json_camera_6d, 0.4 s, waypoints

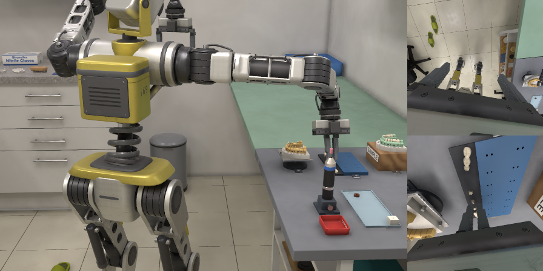R 417 70 1588, 3 100 -2, 100 -3 8, 11. L -98 -299 1752, 1 95 32, 95 9 -29, 110. Base. Camera 612, 0 -95 -32
{"right": {"position": [0.417, 0.070, 1.588], "rotation": [-0.077, 0.026, 0.997, 0.996, -0.032, 0.078], "gripper": 0.011}, "left": {"position": [-0.098, -0.299, 1.752], "rotation": [0.300, -0.308, 0.903, 0.954, 0.091, -0.286], "gripper": 0.110}, "base": [0.000, 0.000, 0.000]}

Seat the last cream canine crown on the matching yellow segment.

{"right": {"position": [0.415, 0.081, 1.591], "rotation": [-0.072, 0.020, 0.997, 0.997, -0.028, 0.072], "gripper": 0.011}, "left": {"position": [-0.098, -0.299, 1.752], "rotation": [0.300, -0.308, 0.903, 0.954, 0.091, -0.286], "gripper": 0.110}, "base": [0.000, 0.000, 0.000]}
